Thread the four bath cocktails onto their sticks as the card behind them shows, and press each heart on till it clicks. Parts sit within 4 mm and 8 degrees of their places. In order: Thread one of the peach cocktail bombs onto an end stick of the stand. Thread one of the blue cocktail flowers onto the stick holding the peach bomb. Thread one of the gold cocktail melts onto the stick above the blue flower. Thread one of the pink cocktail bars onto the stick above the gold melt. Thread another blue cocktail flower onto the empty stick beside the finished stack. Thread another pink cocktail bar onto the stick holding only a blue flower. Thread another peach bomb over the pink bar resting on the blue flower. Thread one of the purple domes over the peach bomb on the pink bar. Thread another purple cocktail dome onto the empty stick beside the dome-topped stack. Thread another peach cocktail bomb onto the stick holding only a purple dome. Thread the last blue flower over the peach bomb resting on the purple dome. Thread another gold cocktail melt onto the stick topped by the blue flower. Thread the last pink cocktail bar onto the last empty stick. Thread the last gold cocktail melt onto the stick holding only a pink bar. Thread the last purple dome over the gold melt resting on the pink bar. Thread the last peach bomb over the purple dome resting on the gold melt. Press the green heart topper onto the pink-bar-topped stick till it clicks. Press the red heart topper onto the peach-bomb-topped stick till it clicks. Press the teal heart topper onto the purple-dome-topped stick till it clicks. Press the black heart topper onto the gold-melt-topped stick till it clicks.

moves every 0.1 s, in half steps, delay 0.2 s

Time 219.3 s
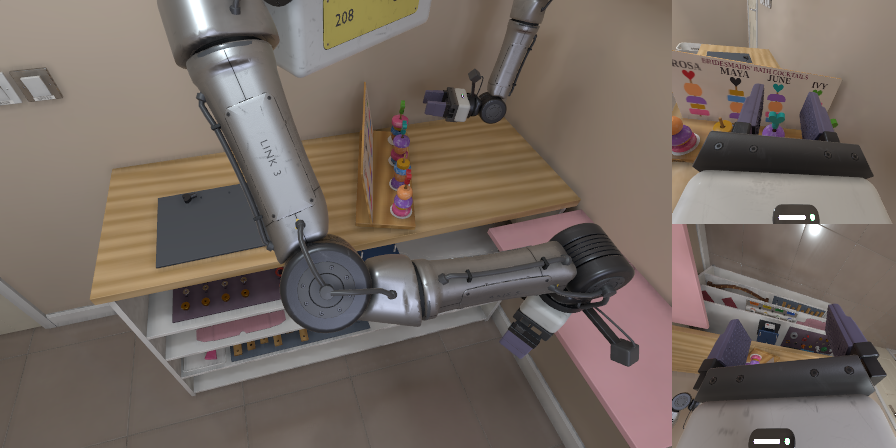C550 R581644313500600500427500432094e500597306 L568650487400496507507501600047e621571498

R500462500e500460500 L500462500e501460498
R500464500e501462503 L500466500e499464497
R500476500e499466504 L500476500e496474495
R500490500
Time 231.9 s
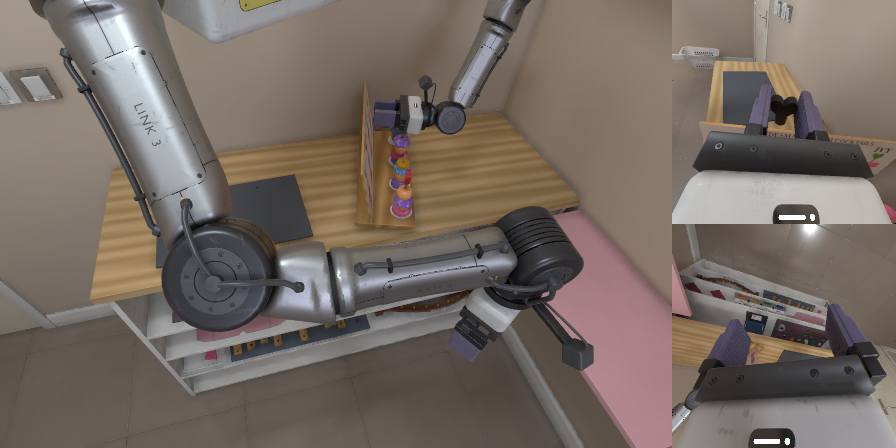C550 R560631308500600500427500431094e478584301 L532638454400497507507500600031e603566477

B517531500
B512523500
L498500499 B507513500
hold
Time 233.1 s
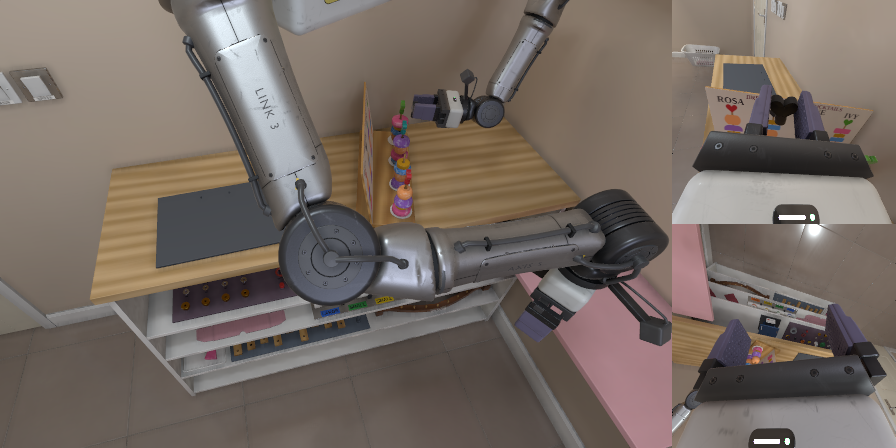C550 R582631314500600500428500431094e501584307 L554638460400497507507500600031e625566483

L497580498
L498586499e453568473
L498582499e450564473
L497566501e455554481
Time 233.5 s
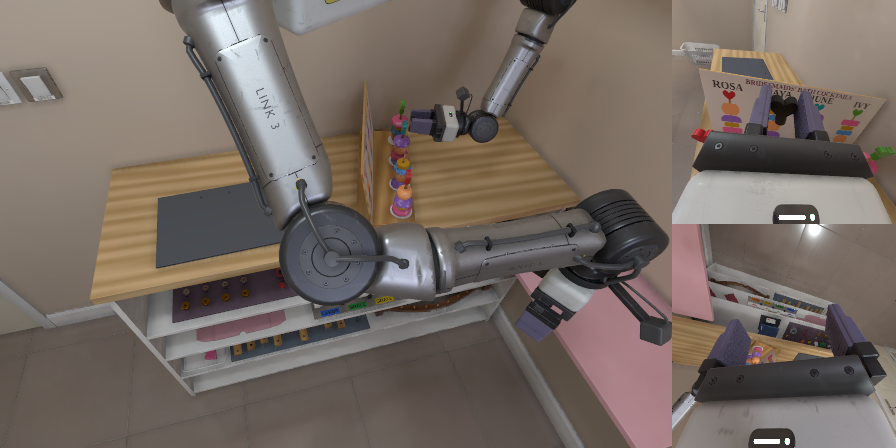C550 R583631314500600500428500431094e501584307 L554651460400497507507500600031e620576478

L498548499e464540490
L500526500e478522497
L500508500500500500500
hold
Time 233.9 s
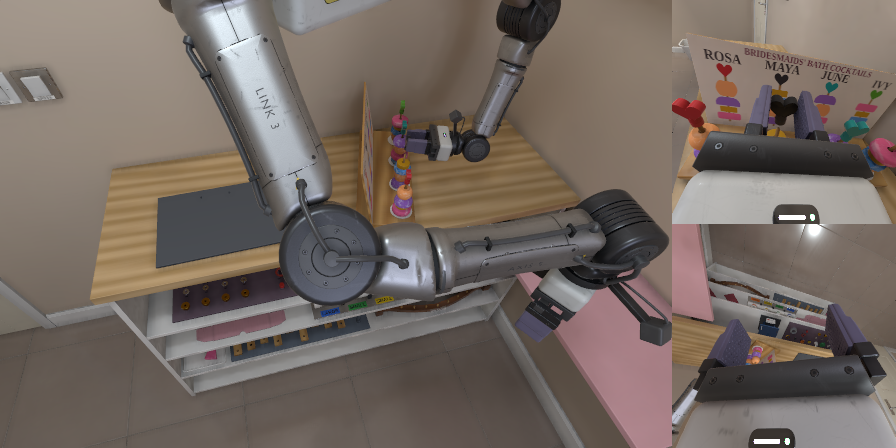C550 R583632314500600500428500431094e501584307 L554665460400497507507500600031e611588474

hold
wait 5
L498502499
L498506499499502502500
L498510499498502503500
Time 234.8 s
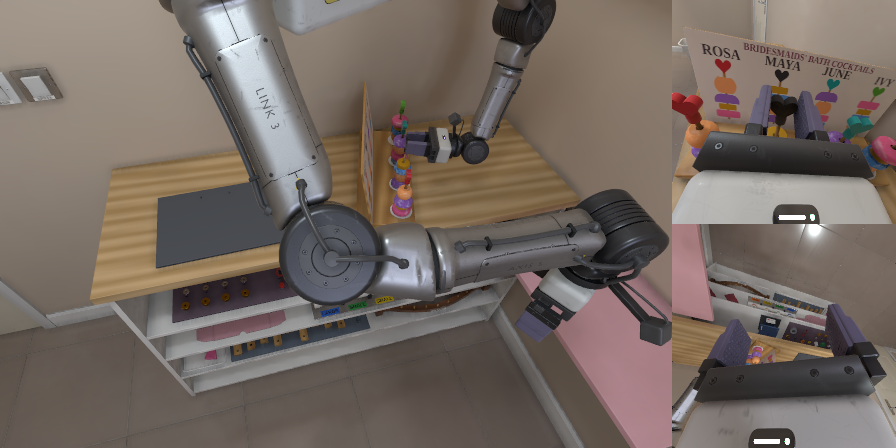C550 R583631314500600500428500431094e501584307 L554666460400497507507500600031e610589474

L498512499
L500512500
L499510502
L499510502
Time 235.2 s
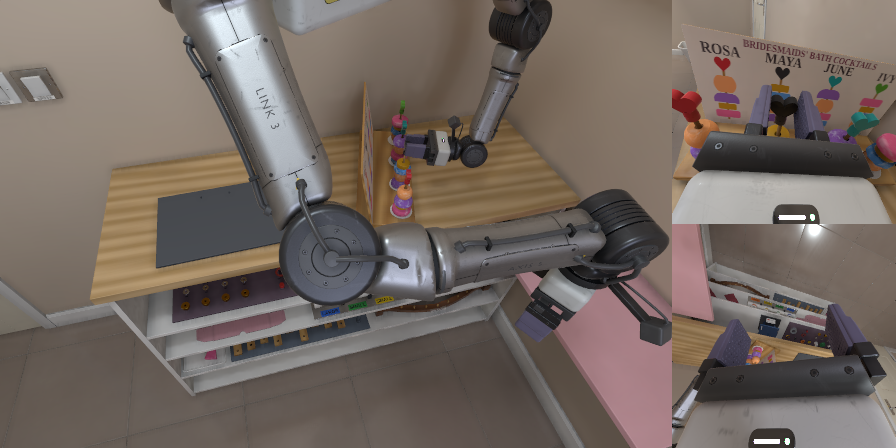C550 R583631314500600500428500431094e501584307 L553669460400495508508501600031e608591472

L498508499
hold
hold
L500502500
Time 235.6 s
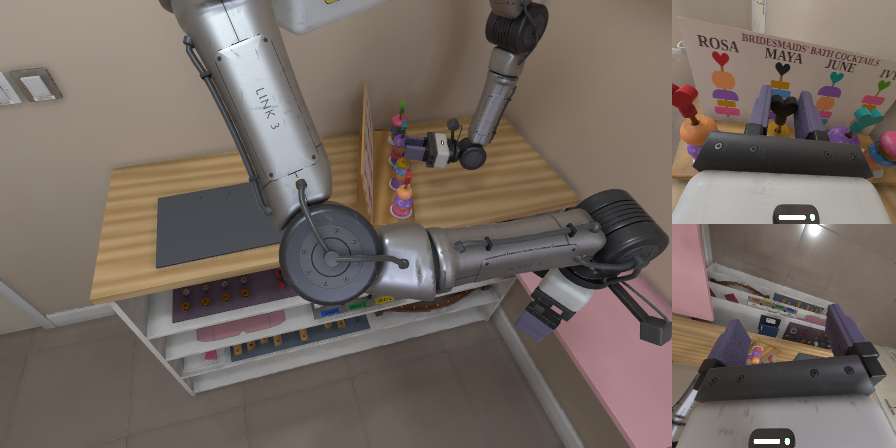C550 R583631314500600500428500431094e501584307 L553670460400495508508501600031e606592471

L500506500
L498508499
L498512499
L498514499
hold
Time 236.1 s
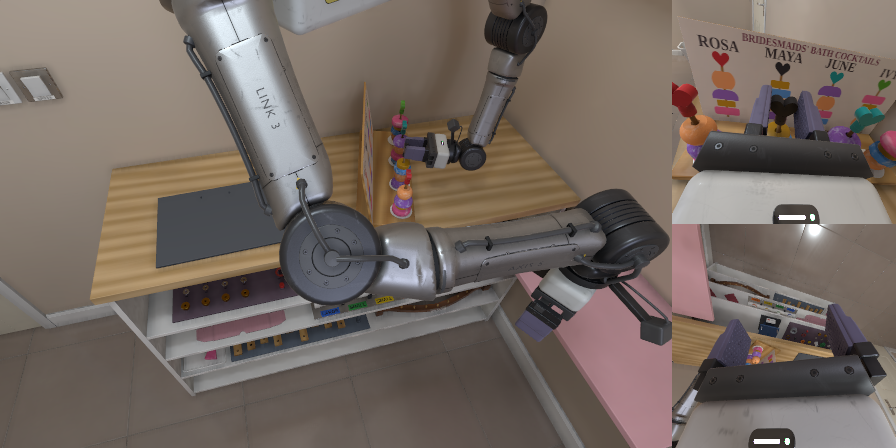C550 R583631314500600500428500431094e501584307 L554671460400495508508501600031e605593470

hold
L498508499
L498504499
L499500497
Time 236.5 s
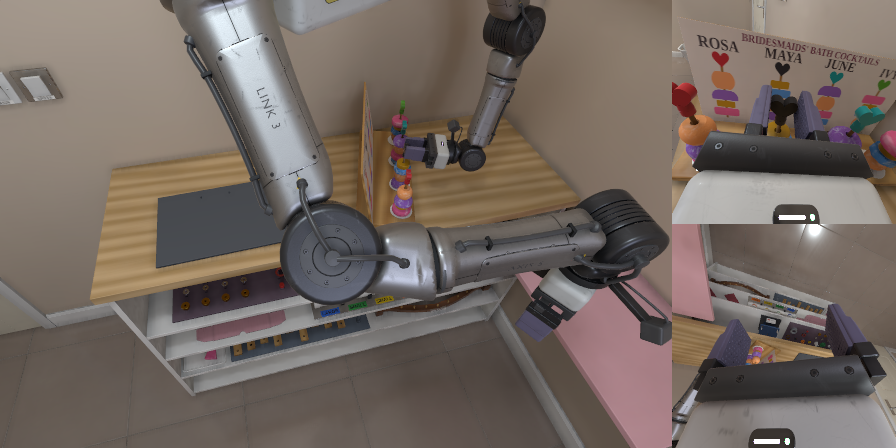C550 R583632314500600500428500431094e501584307 L554671460401493508508501600031e604594470

L499498497
hold
hold
hold
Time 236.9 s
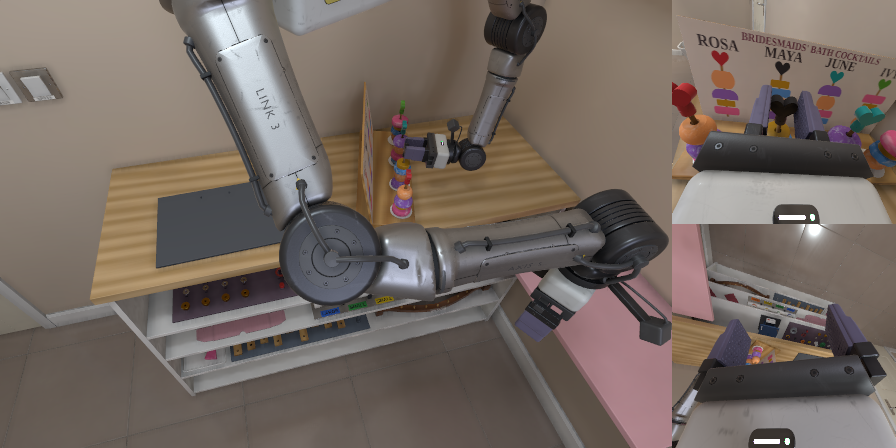C550 R583632314500600500428500431094e501584307 L554671460400495508508501600031e605593471

hold
L499498497500500500516
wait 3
L500500500
L501502503
